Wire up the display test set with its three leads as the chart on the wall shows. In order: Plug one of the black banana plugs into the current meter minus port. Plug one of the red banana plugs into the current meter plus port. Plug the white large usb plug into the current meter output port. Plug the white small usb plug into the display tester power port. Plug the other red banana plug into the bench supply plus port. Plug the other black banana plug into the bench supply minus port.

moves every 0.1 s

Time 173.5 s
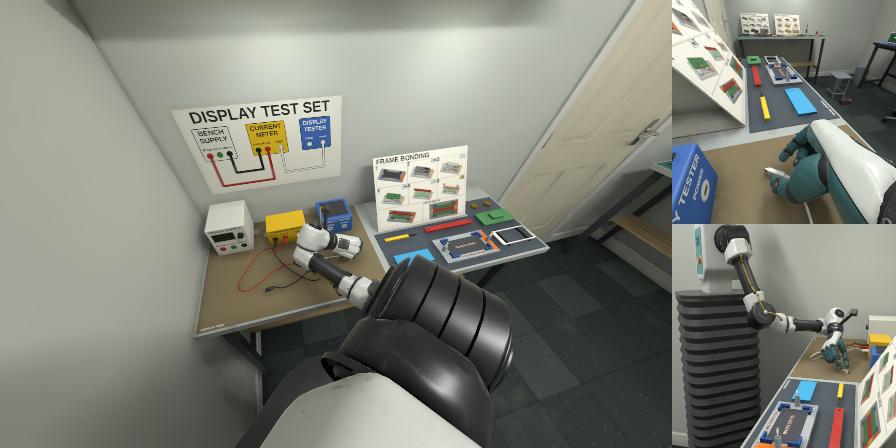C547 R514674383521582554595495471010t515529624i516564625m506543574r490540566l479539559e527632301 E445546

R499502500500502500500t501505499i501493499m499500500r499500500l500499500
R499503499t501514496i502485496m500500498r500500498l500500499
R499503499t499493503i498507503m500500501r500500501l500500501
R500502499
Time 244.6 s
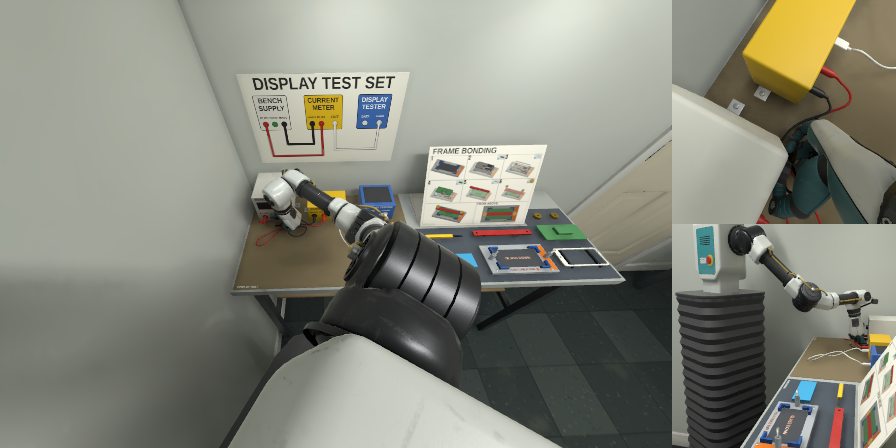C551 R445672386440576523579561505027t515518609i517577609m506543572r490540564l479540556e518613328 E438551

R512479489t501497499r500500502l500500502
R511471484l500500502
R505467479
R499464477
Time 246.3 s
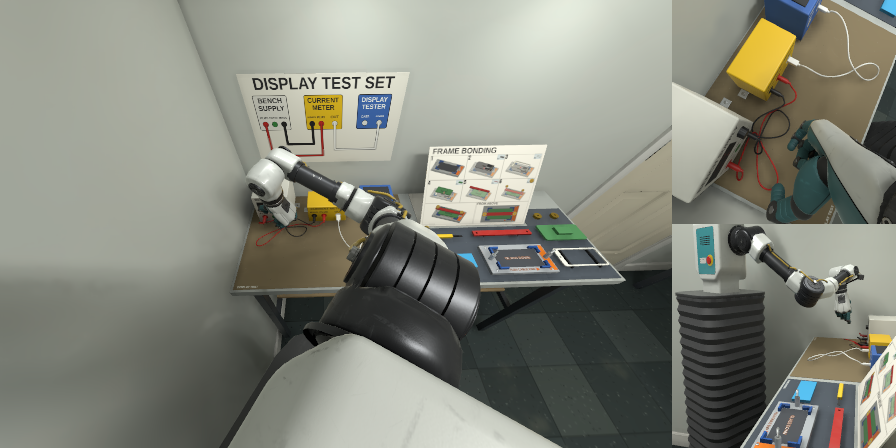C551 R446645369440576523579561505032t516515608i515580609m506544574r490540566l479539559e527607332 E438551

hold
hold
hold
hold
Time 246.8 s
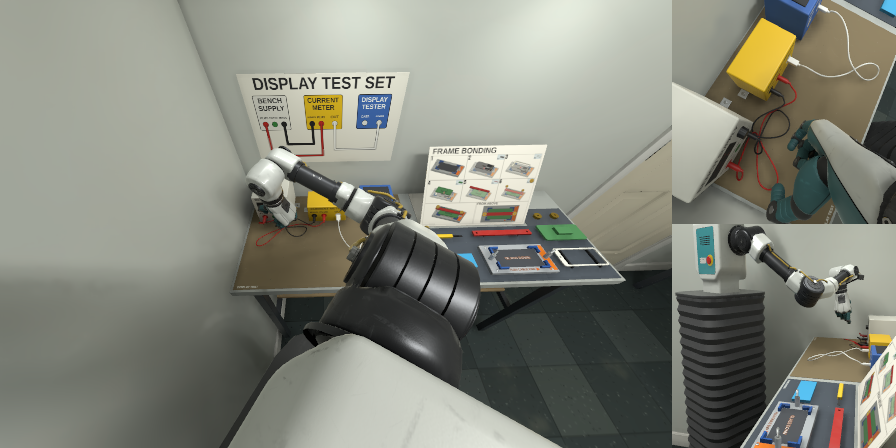C551 R446645369440576523579561505032t516515608i515580609m506544574r490540566l479539559e527607332 E438551

done
